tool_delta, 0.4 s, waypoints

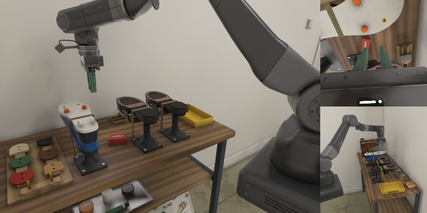R -242 229 746, 0 100 0, -44 0 90, 24. Base. Camera 452, 0 37 93, 100 -1 0

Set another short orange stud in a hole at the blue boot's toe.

R387561500500500447500 B500500500
